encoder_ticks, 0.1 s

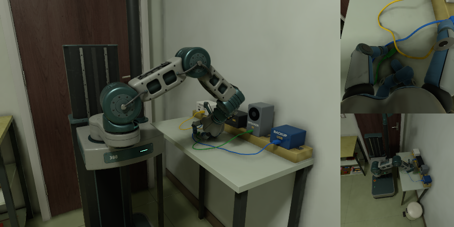R joints -3 -80 58 84 -50 28 68, 45 458 1, -67 6 -74, 55 71 -44, 18, tips 0 -45 157, 118 0 143, 0 -8 141, 24 0 98. Torso joints 552. Base. Camera 893 -165 421, -85 44 -28, 46 89 -1
2017,1134,2703,3004,1477,2368,2820,18,0,-45,157,118,0,143,0,-8,141,24,0,98,552,0,0,2048

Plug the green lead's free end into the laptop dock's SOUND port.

2016,1126,2702,3006,1477,2368,2818,18,0,-45,158,118,0,143,0,-9,141,24,0,98,552,0,0,2048
